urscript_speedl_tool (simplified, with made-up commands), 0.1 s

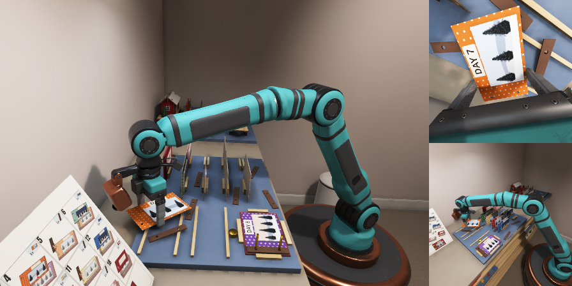R -160 487 641, 0 100 0, 65 0 -76, 104. Base. Camera 532, 2 38 92, 100 -5 0

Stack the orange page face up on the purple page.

speedl(in_tool([0.029, 0.179, -0.100, -0.01, 0.07, -0.45]), a=5)
rq_move(27)
set_base([0.000, 0.000, 0.00])
